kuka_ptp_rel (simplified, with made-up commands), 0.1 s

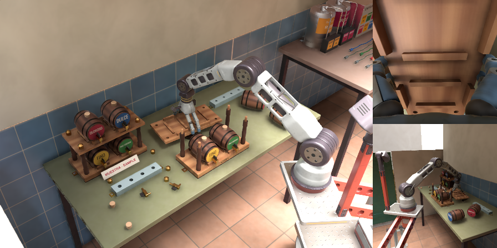R joints 41 52 74 0 54 20, 819 -448 56, 0 0 -100, 48 -88 0, 126, tips 18 -89 136, 18 91 136, -18 90 136, -18 -91 136. Torso joints 365. Base. Camera 925 1134 1329, -5 -78 -63, -100 6 0

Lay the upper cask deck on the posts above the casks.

PTP_REL {A1 -0.11, A2 -2.38, A3 0.83, A4 0.01, A5 1.51, A6 -0.50}
